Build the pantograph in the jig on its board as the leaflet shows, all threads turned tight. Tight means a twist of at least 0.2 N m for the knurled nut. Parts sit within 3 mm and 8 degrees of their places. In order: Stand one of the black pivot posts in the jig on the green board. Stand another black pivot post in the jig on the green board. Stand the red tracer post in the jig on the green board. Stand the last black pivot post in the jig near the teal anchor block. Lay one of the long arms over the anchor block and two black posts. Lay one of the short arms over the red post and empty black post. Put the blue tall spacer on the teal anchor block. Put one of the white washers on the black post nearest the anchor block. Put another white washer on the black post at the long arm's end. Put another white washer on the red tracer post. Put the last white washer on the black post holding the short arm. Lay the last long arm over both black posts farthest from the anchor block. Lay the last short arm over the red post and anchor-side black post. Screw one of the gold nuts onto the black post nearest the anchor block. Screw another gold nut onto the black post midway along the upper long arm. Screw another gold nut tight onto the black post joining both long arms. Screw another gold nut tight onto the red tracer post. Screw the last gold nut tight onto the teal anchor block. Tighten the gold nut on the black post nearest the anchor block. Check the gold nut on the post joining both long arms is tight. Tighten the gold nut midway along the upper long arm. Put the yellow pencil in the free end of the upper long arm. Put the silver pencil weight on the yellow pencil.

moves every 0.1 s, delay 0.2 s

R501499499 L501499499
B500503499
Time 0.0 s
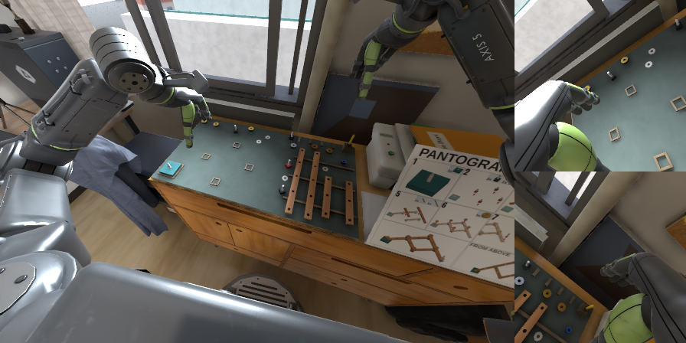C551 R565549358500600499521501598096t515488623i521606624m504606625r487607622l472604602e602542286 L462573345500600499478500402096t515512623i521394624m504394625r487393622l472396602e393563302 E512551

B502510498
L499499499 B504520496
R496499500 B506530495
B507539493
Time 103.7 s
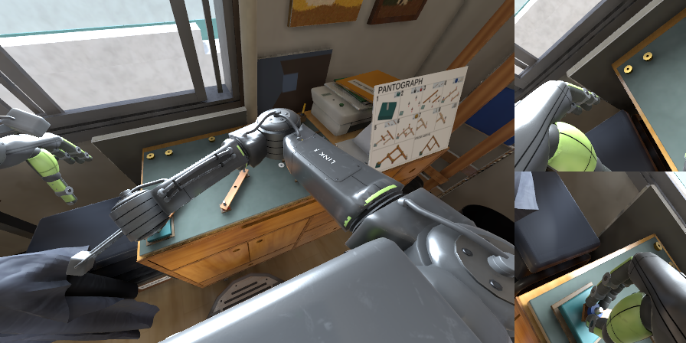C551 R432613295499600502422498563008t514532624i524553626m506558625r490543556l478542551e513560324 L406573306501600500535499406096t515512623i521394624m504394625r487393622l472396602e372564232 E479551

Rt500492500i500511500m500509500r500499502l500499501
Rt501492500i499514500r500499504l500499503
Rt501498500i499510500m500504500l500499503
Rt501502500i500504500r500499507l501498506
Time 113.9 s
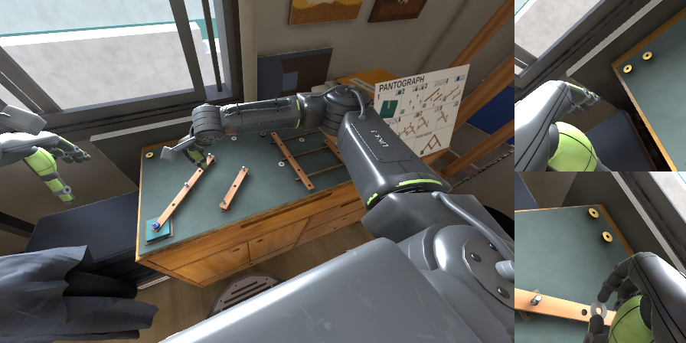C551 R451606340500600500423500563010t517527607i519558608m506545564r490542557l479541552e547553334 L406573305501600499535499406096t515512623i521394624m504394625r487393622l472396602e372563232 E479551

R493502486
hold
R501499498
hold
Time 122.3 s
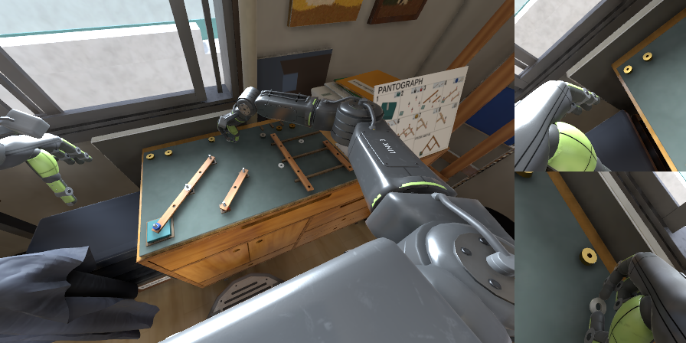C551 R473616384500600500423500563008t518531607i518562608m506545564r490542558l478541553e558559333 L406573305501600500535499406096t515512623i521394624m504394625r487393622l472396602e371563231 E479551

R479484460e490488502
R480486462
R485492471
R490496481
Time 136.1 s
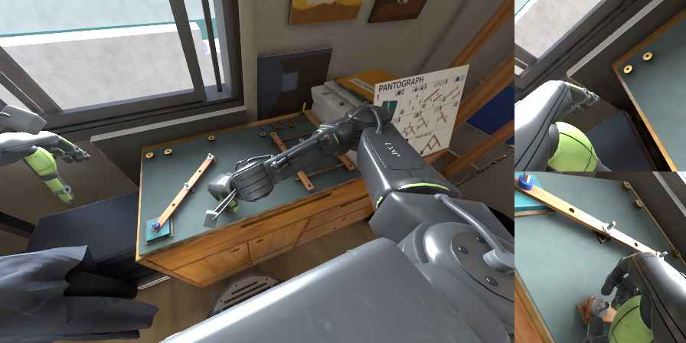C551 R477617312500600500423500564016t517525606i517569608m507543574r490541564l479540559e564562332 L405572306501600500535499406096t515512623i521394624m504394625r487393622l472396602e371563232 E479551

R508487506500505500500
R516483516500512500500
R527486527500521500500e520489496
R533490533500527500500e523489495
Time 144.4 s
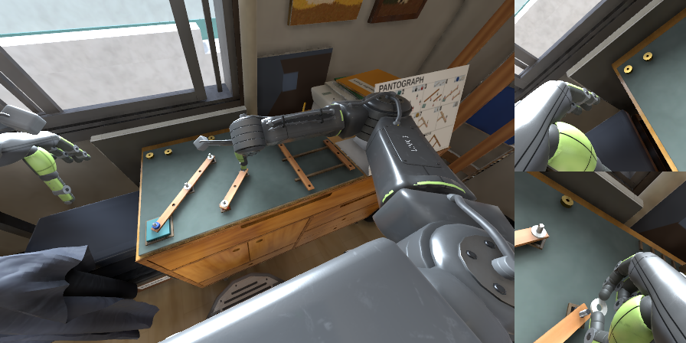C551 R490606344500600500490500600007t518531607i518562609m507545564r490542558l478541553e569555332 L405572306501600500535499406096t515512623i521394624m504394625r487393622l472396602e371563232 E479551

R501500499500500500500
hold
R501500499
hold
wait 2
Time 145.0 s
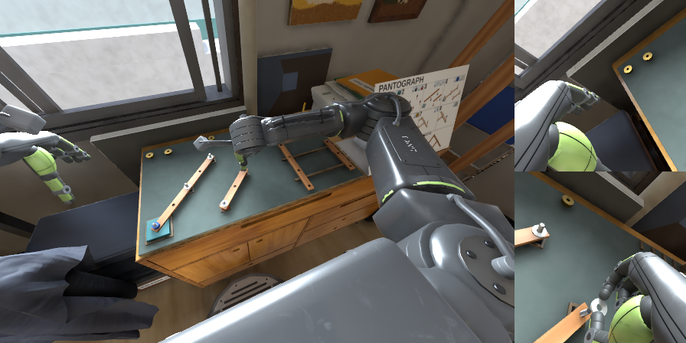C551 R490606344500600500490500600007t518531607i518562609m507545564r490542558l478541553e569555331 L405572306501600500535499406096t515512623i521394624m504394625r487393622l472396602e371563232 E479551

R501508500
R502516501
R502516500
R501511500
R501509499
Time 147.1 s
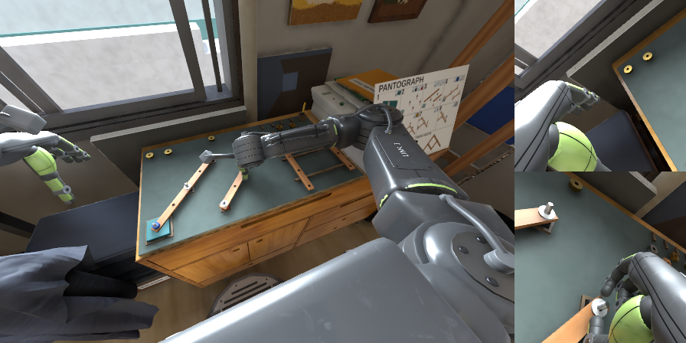C551 R490617344500600500490500600016t517526607i517568608m507544566r490542559l478541554e569561331 L405572306501600500535499406096t515512623i521394624m504394625r487393622l472396602e371563232 E479551

Ri500498500r500499505l500500502
Rt499501500l500500502
Rm500500501
Rt500501500l501499502
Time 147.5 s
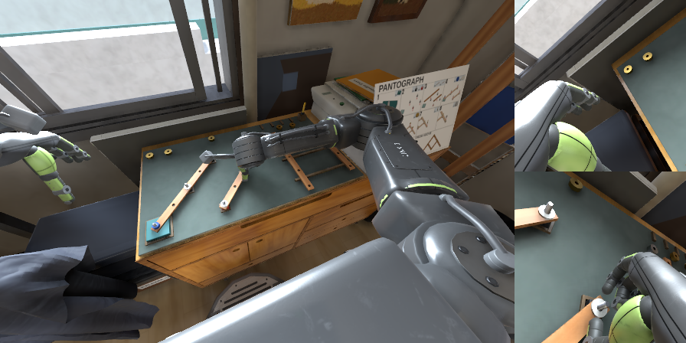C551 R490617344500600500490500600019t517523606i517570608m507544573r490541565l478540557e569561331 L405572306501600500535499406096t515512623i521394624m504394625r487393622l472396602e371563232 E479551

Rr500500501
hold
R501498500
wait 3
R501493499
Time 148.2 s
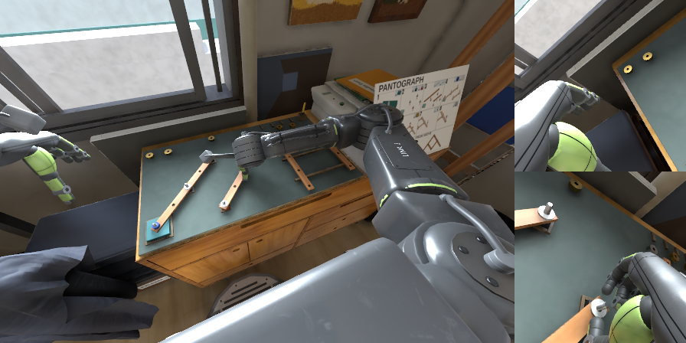C551 R490617344500600500490500600017t517525606i517569608m507544574r490540566l479539559e569561331 L405572306501600500535499406096t515512623i521394624m504394625r487393622l472396602e371563232 E479551

R501488499
R500487499
R500489500
R501493499
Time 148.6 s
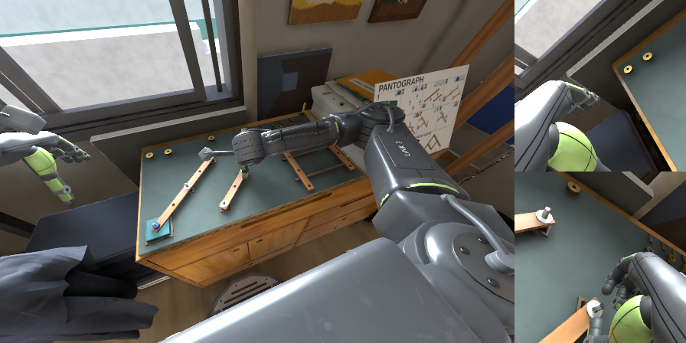C551 R491614344500600500490500600017t517525606i517569608m507544574r490540566l479539559e569560331 L405572306501600500535499406096t515512623i521394624m504394625r487393622l472396602e371563232 E479551

hold
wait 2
Rt500500501i500501502m500500501
Rt501495509i500508511m499501512
Rt502482517i502522517m498510532
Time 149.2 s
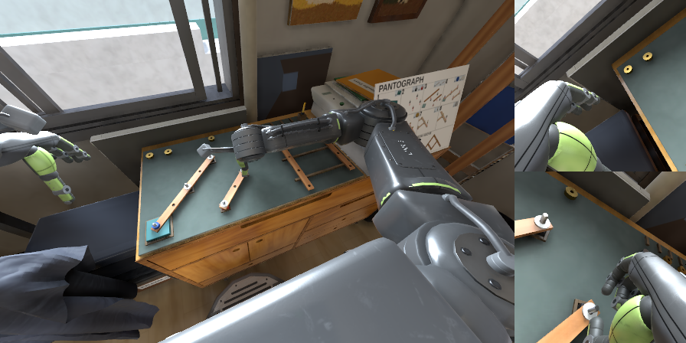C551 R490612344500600500490500600017t517525606i517569608m507544574r490540566l479539559e569559331 L405572306501600500535499406096t515512623i521394624m504394625r487393622l472396602e371563232 E479551

Rt499470516i502531513m499538547
Rt498470508i505526505m500559538
Rt498481501i506513500m501545519
Rt498492498i505504499m501526502
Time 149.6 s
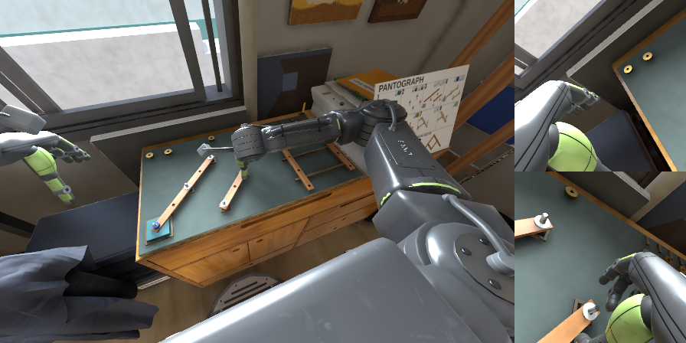C551 R490612344500600500490500600064t518502624i518598625m505564616r490540566l479539559e569559331 L405572306501600500535499406096t515512623i521394624m504394625r487393622l472396602e371563232 E479551

Rt499497499m501511499
hold
Rt500503501i500499500m501497500
R506497501500504500500t500516501i500491500m500488500
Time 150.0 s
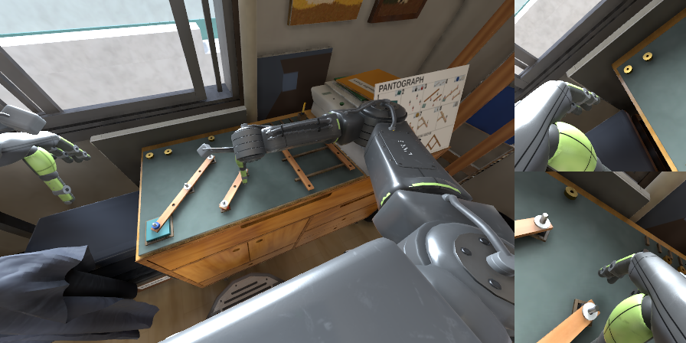C551 R490612344500600500490500600096t515488623i524602626m506604625r490540566l479539559e569559331 L405572306501600500535499406096t515512623i521394624m504394625r487393622l472396602e371563232 E479551

R513493502500510500500m500487500e504494500
R523491504500518500500t500512500m500488500
R532492506500526500500t500511500i500493499m500488500
R536494507500530500500t499514500i500490499m500488500e510495498
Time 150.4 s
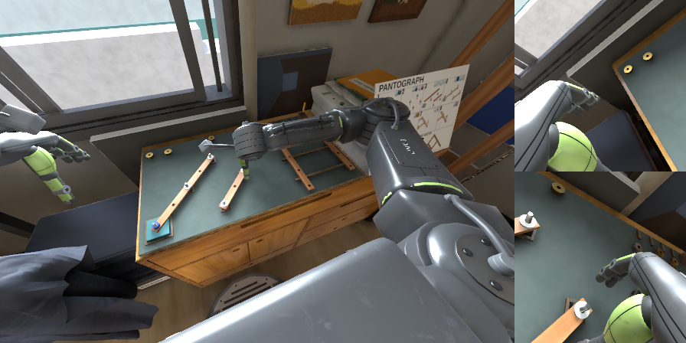C551 R494610345500600500501500600075t516503624i523592626m506593625r490540566l479539559e570557331 L405572306501600500535499406096t515512623i521394624m504394625r487393622l472396602e371563232 E479551

R537495507500530500500t500513500i500490500m500488500e509486498
R537495508500530500500t500511500i500488500m500488500e508478499
R537496508500531499500t500503500i500488500m500495500e508474497 Le500501500
R537497507500531499500t500502500i500495500m500495500e508473497
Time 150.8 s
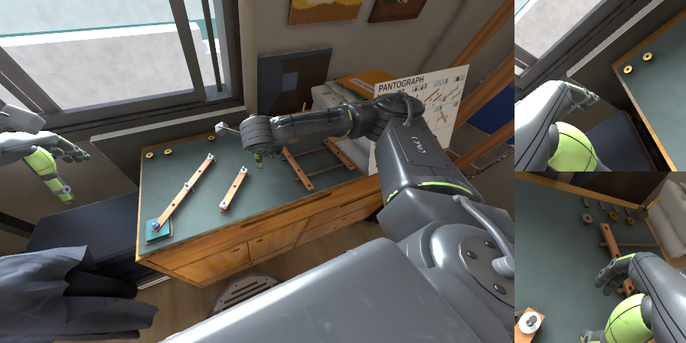C551 R509608348499600500543500590049t515517624i523582625m506578625r490540566l479539559e574554330 L405572306501600500535499406096t515512623i521394624m504394625r487393622l472396602e371563232 E479551

R536498507500530500500t500502500i500495500e510474495
R536499507500530500500t500501500i500499500m500499500e510476494
R536501506499530500500t500506499i500496499m500497499r500500498l500500499e509483494
R527502505500523500500t500501500i500499500m500499500r499500500l500500501e508492496
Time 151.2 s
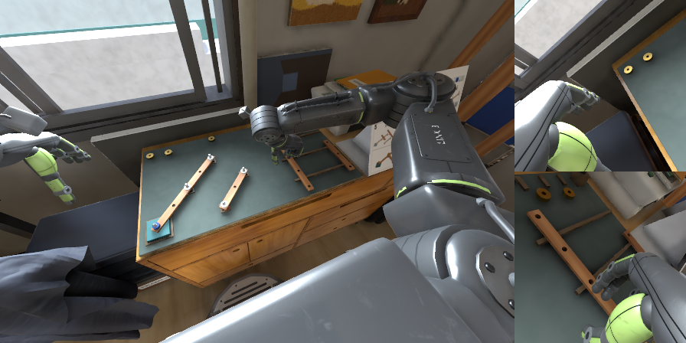C551 R525607351500600500579500561037t515520625i523573626m506572625r490540566l479539559e578543328 L405572306501600500535499406096t515512623i521394624m504394625r487393622l472396602e371563232 E479551

R516508503500513500500t500505499i500497499m500497499r500500499l500500499e503502499
R507507501500505499500t500499500i500500501m500501500r500500501l500500501
hold
R500499499500500500500m500502501
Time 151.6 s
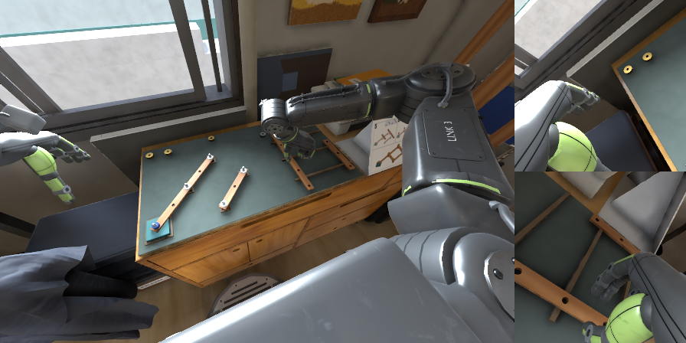C551 R535610353499600500593501536031t515524624i523570625m506570625r490540566l479539559e581539326 L405572306501600500535499406096t515512623i521394624m504394625r487393622l472396602e371563232 E479551

hold
hold
R500504499
R500511499
R500514499
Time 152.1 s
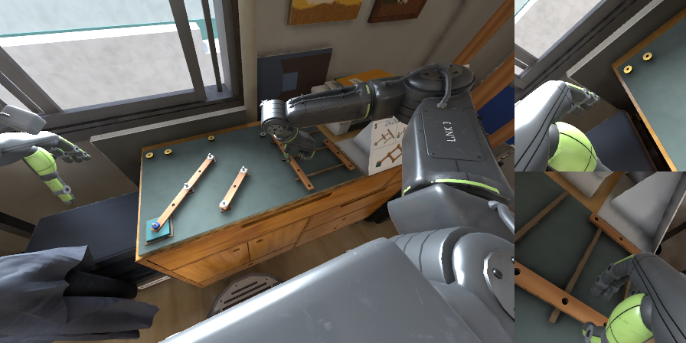C551 R535610353500600500594500535034t515522624i523571626m506572625r490540566l479539560e581540326 L405572306501600500535499406096t515512623i521394624m504394625r487393622l472396602e371563232 E479551

R500512499
R500507499
hold
hold
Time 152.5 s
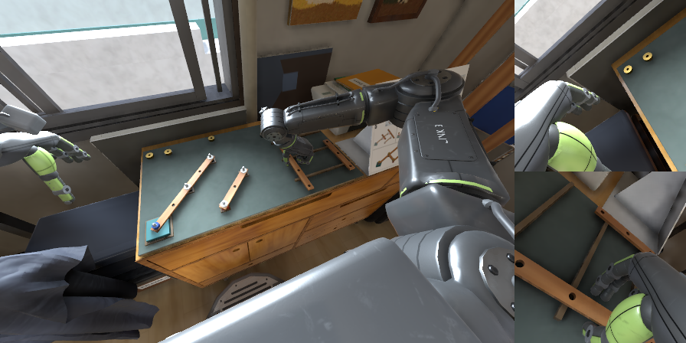C551 R535616353500600500594500535034t515522624i523571626m506572625r490540566l479539560e580542327 L405572306501600500535499406096t515512623i521394624m504394625r487393622l472396602e371563232 E479551

Rt500502500i500496499m500497500
Rt500504500i500493499m500495500
Rm500495500
Rt500504500i500496500m500495500
Rt500503500i500496500m500495500
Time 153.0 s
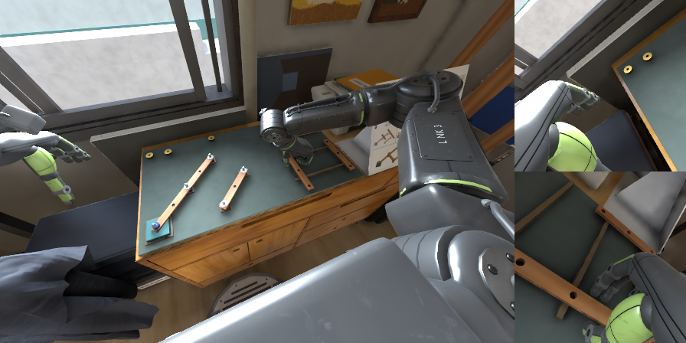C551 R535616353500600500594500535030t515524624i523567625m506569625r490540566l479539560e580543327 L405572306501600500535499406096t515512623i521394624m504394625r487393622l472396602e371563232 E479551

Rt500503500i500496500m500495500
Rt500503500i500496500m500495500
Rt500499500i500501500m500495500
Rt500503499i500499499m500498499
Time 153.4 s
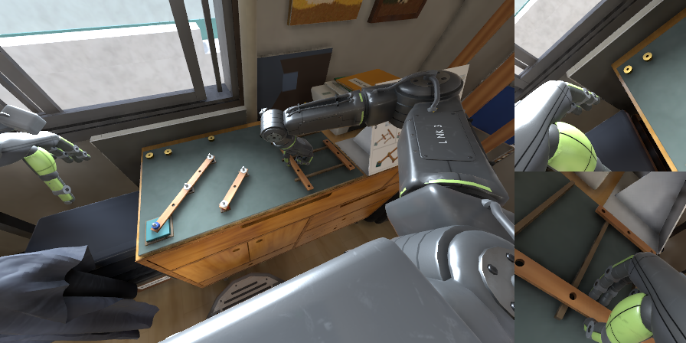C551 R535616353500600500594500535021t515527624i524563625m506563625r490540566l479539560e580543327 L405572306501600500535499406096t515512623i521394624m504394625r487393622l472396602e371563232 E479551

Rt501517495i499493497m500494496r500500498l500500498
Rt503530490i498487496m499489494r500500497
Rt503533487i497484495m499485493l501500497
Ri497484494m499485493r500500497
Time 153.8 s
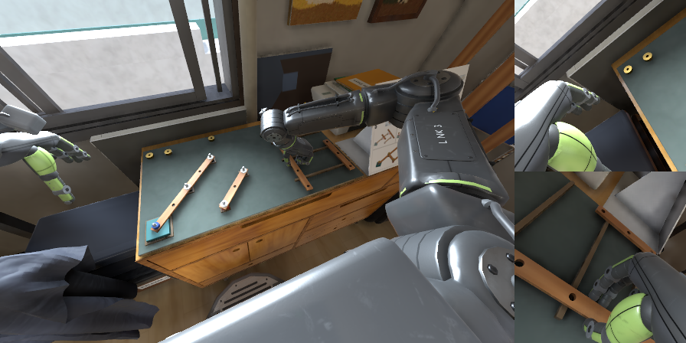C551 R535616353500600500594500535018t515528624i524561625m506561625r490540566l479539559e580543327 L405572306501600500535499406096t515512623i521394624m504394625r487393622l472396602e371563232 E479551

Ri498483493m499484492r500500497l501501497
Rr500500497
Rt504531487r500500497l500500498
Ri497484494r500500497l500500498
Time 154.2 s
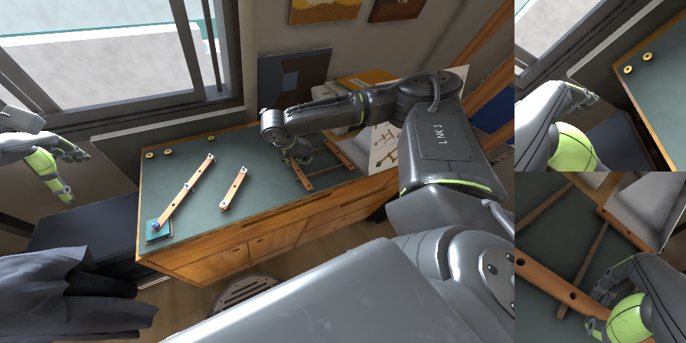C551 R535616353500600500594500535016t515530624i523561625m507561625r490540562l479540556e580543327 L405572306501600500535499406096t515512623i521394624m504394625r487393622l472396602e371563232 E479551

Rt504532486l501498500
hold
hold
hold
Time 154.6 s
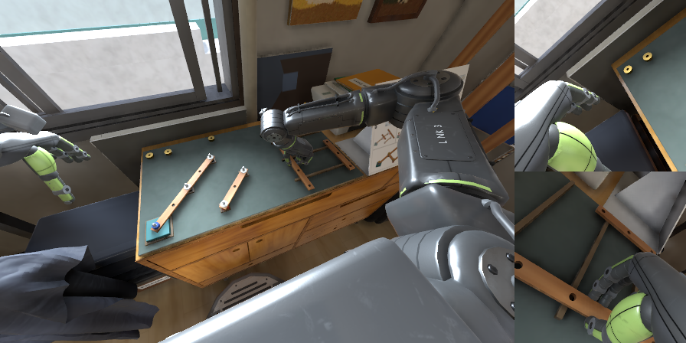C551 R535616353500600500594500535016t515530624i524561625m506561625r490540559l479540554e580543327 L405572306501600500535499406096t515512623i521394624m504394625r487393622l472396602e371563232 E479551

Rt504531487
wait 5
R498492498500499500500
R494485497500497500500
R484484493500491500500
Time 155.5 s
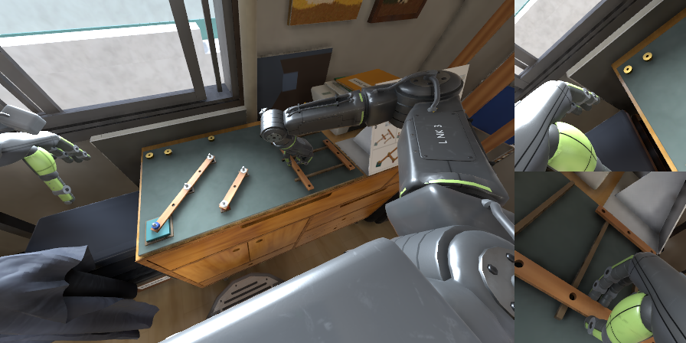C551 R535616353500600500594500535016t515530624i524561625m506561625r491540559l480538554e580543327 L405572306501600500535499406096t515512623i521394624m504394625r487393622l472396602e371563232 E479551

R475486490500486500500
R470487489500483500500e482490505
R469489489500482500500e480490505
R470491488500482500500e481492504
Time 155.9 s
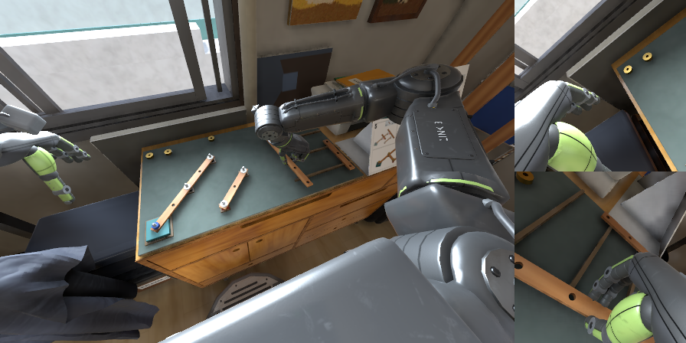C551 R528610351500600499588500547016t515530624i524561625m506561625r491540559l480538554e577540328 L405572306500600500535499406096t515512623i521394624m504394625r487393622l472396602e371563232 E479551

R470491488500482500500e482494504
R470492488500483500500e480495504
R469493488500482501500e481495503
R470494489500482501500e482496502
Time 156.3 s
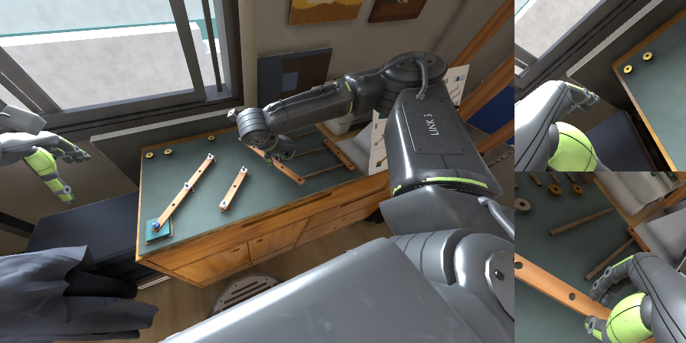C551 R515606346500600499572500569016t515530624i524561625m506561625r491540559l480538554e569536330 L405572306501600500535499406096t515512623i521394624m504394625r487393622l472396602e371563232 E479551

R471495489500483500500e481495502
R479498491501488500500e486497502
R487500494501492501500e492500501
R495501497e496501500
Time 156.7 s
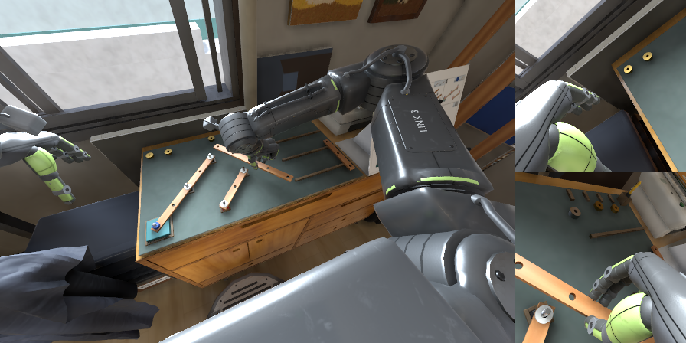C551 R501604341500600499552500586016t515530624i524561625m506561625r491540559l480538554e560534331 L405572306501600500535499406096t515512623i521394624m504394625r487393622l472396602e371563232 E479551

R500500499
hold
hold
R502504499501500502500
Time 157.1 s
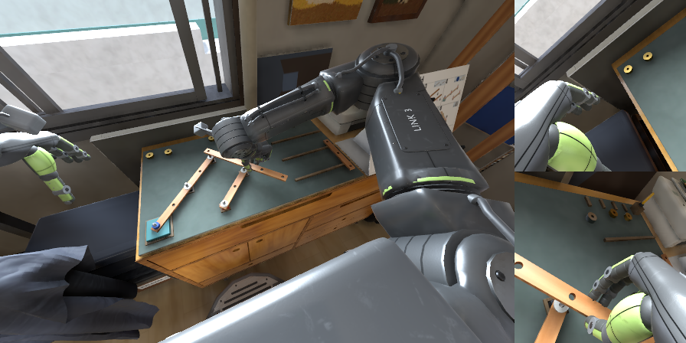C551 R498604340500600500545500589016t515530624i524561625m506561625r491540559l480538554e558534332 L405572306501600500535499406096t515512623i521394624m504394625r487393622l472396602e371563232 E479551

R502509499502500504500
R502509499
R502507500
R501505500
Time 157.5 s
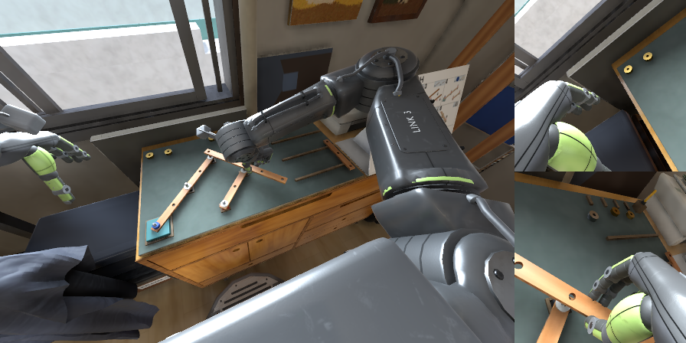C551 R498607340496600502546500589016t515530624i524561625m506561625r491540559l480538554e559535332 L405572306501600500535499406096t515512623i521394624m504394625r487393622l472396602e371563232 E479551

R501504499
R501502499
hold
hold
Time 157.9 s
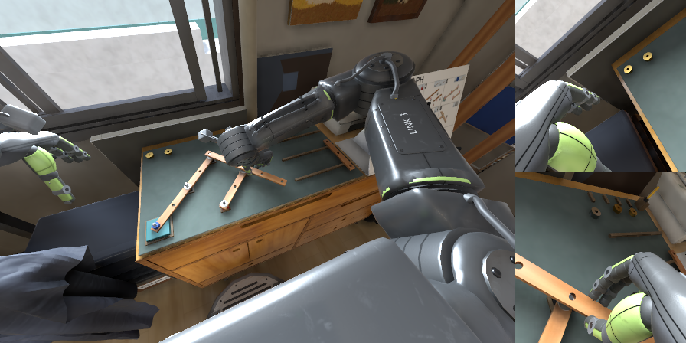C551 R498609340496600502546500589016t515530624i524561625m506561625r491540559l480538554e559537332 L405572306501600500535499406096t515512623i521394624m504394625r487393622l472396602e371563232 E479551

R501505499
R501510499
R501507499
hold
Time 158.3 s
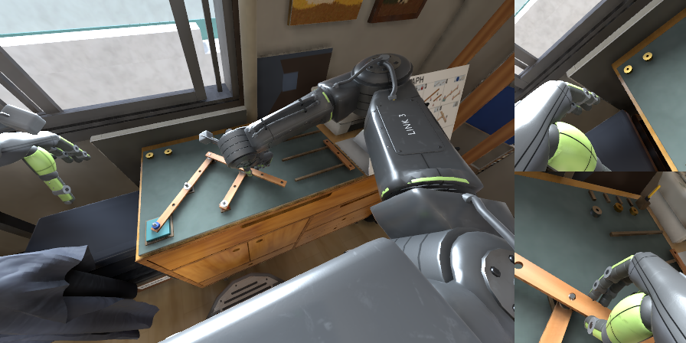C551 R498611340496600502546500589016t515530624i524561625m506561625r491540559l480538554e558538332 L405572306501600500535499406096t515512623i521394624m504394625r487393622l472396602e371563232 E479551

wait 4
Rt503527490i498486495m499486494l500499500
Rt501512497i499494498m500494498l500499500
Rt500499500i500501500m500501500l500501500
Rt500497500i500503500m500503500l500501500
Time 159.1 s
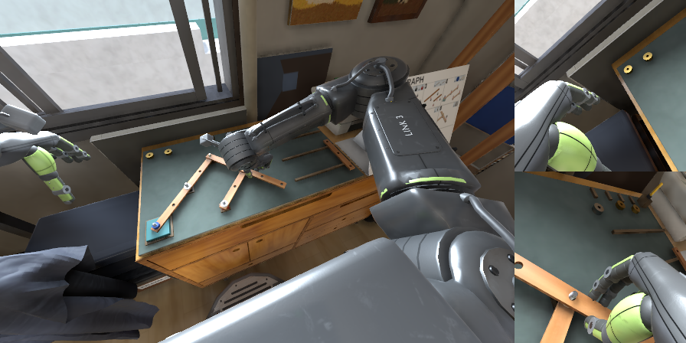C551 R498612340496600502546500589016t515530624i524561625m506561625r491540559l479538554e558539332 L405572306501600500535499406096t515512623i521394624m504394625r487393622l472396602e371563232 E479551

Rt500496500i500505500m500505500
Rt500495500i500507500m500507500r500500502l500500502
Rt500497500i499505500m500505500r500500504l500500503
Rt500499500
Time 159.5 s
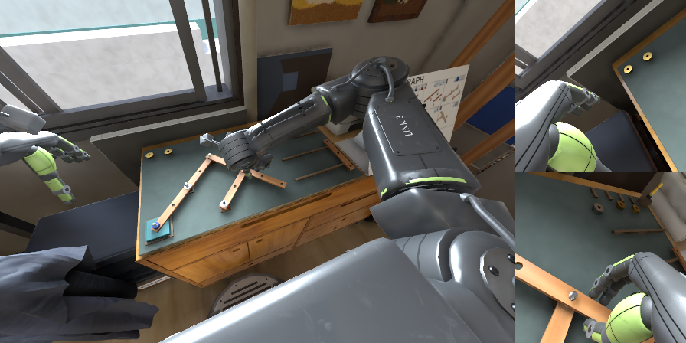C551 R498612340496600502546500589024t515526624i524565625m506565625r491540558l479538554e558539332 L405572306501600500535499406096t515512623i521394624m504394625r487393622l472396602e371563232 E479551

Rl500501503
Rr500500502
hold
Rr500500502l500500501
Rr500500502
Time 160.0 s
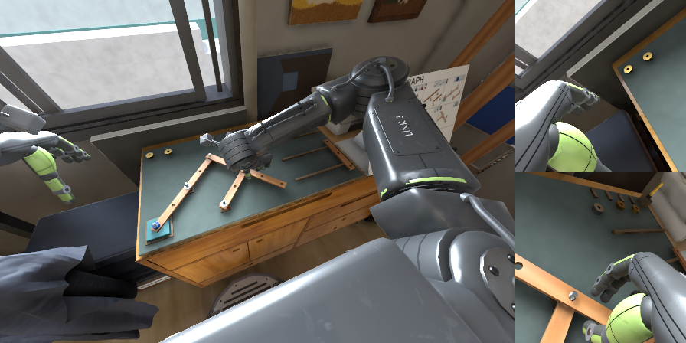C551 R498612340496600502546500589030t515524624i523569625m506569625r491540563l478539558e558539332 L405572306501600500535499406096t515512623i521394624m504394625r487393622l472396602e371563232 E479551

R501499500t500498500i500502500m500502500
R503491501499500499500r499500502
R508481502498502497500
R523481507498506497500e517486495
R539487512499510498500
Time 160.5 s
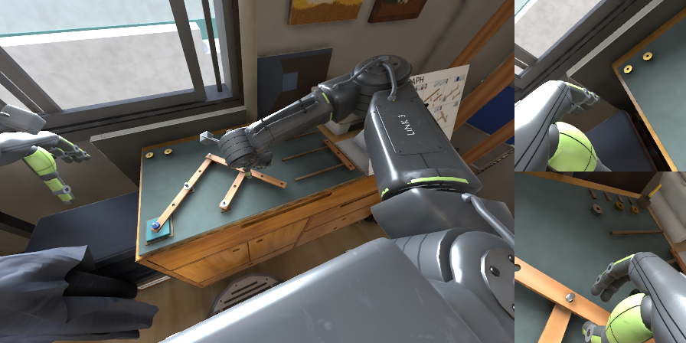C551 R499610340497600501546501589033t515523624i523571625m506571625r490540566l478539559e559539332 L405572306501600500535499406096t515512623i521394624m504394625r487393622l472396602e371563232 E479551

R549493515500512500500
R552496516500513500500
R552496517500513500500e543501485
R551497516500513500500e541501483
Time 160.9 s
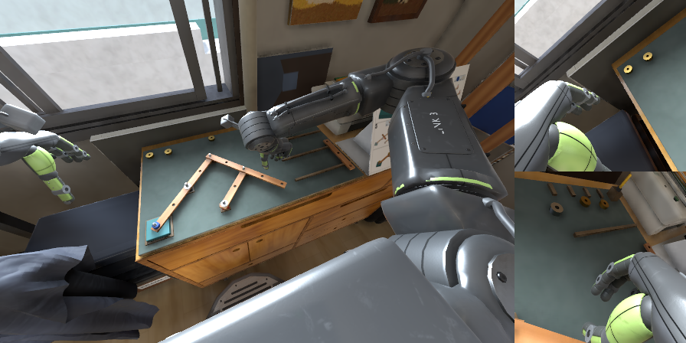C551 R516605346499600500559501581034t515522624i523571625m506571625r490540566l478539559e571535329 L406572306501600500535499406096t515512623i521394624m504394625r487393622l472396602e371563232 E479551

R550498515500513499500e536504483
R551499515500514499500e536506481
R551500516500513500500e532508480
R551501516501513500500e531508479
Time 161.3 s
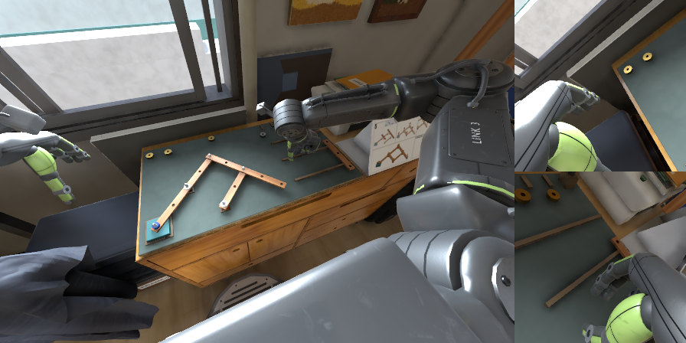C551 R538605353500600499574501568034t515522624i523571625m506571625r490540566l478539559e589537322 L405572306501600500535499406096t515512623i521394624m504394625r487393622l472396602e371563232 E479551

R550503515501513499500
R550504515500513499500
R549504515500513500500
R547504515500513500500
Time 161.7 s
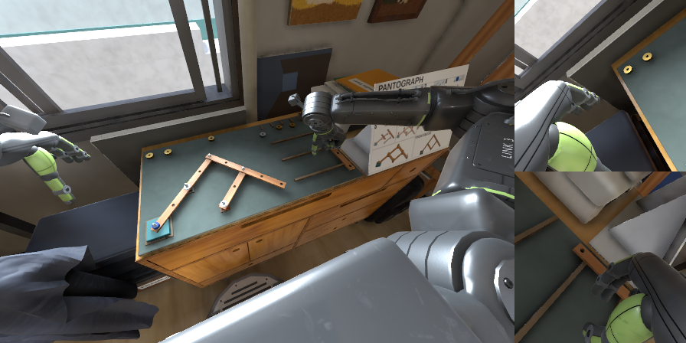C551 R560606360500600499586501551034t515522624i523571625m506571625r490540566l478539559e603540313 L405572306501600500535499406096t515512623i521394624m504394625r487393622l472396602e371563232 E479551

R537507511500510499500
R522509507501506499500
R509507503
hold
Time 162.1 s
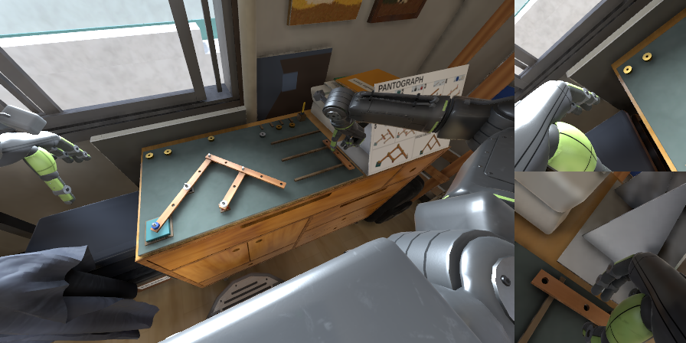C551 R578609366500600499593501537034t515522624i523571625m506571625r490540566l478539559e609544306 L405572306500600500535499406096t515512623i521394624m504394625r487393622l472396602e371563232 E479551

hold
R500498499
R500499499
R499504499
R499509498e498499502
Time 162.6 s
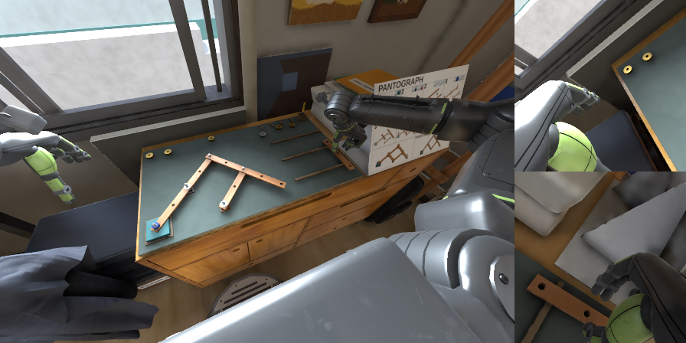C551 R580611366500600499594500535034t515522624i523571625m506571625r490540566l478539559e610545306 L405572306500600500535499406096t515512623i521394624m504394625r487393622l472396602e371563232 E479551

R499511498e497499503
R500510499
R500507499
hold
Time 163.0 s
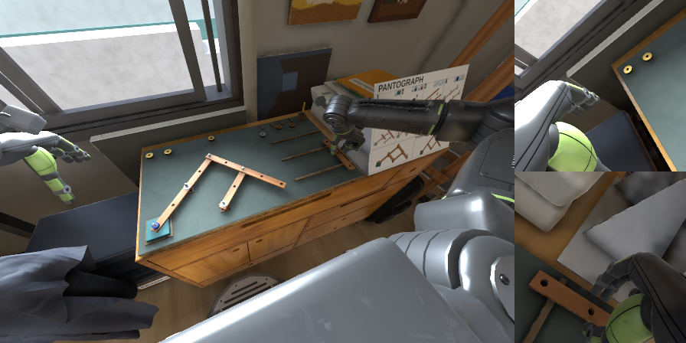C551 R579614366500600499593500535034t515522624i523571625m506571625r490540566l478539559e609545307 L405572306500600500535499406096t515512623i521394624m504394625r487393622l472396602e371563232 E479551

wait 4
R499498499
hold
hold
hold
Rt500505500i500495500m500495500
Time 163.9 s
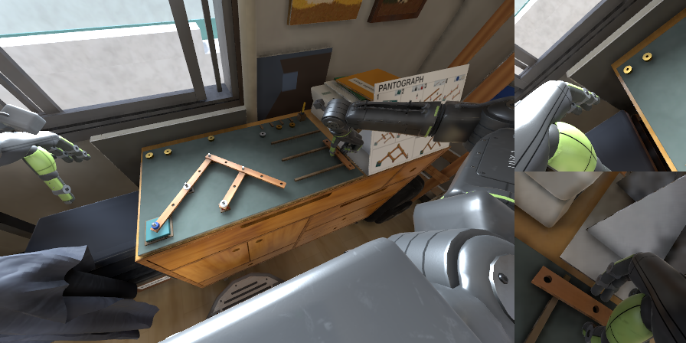C551 R579616366500600499593500535034t515522624i523571625m506571625r490540566l478539559e609545307 L405572306500600500535499406096t515512623i521394624m504394625r487393622l472396602e371563232 E479551

hold
Rt500505500i500495500m500495500
Rt500504500i500495500m500495500
Rt500504500i500495500m500495500
Rt500504500i500495500m500495500
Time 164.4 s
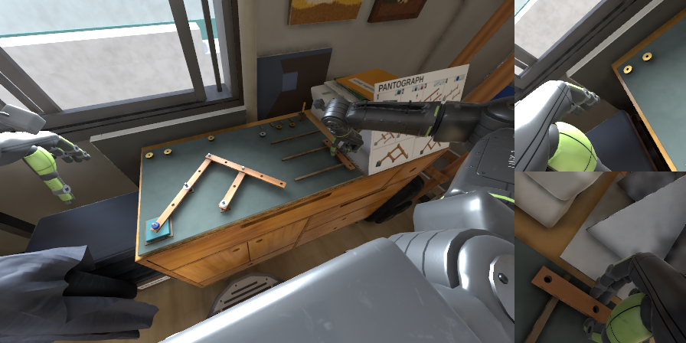C551 R579616366500600500593500535024t515527624i523566625m506566625r490540566l478539559e609545307 L405572306500600500535499406096t515512623i521394624m504394625r487393622l472396602e371563232 E479551

Rt500502499i500499499m500498499
Rt502515496i499493498m500493497r500500498l501500499
Rt503528489i498488495m499488494r500500497l501500497
Rt504533486i498484494m499485493
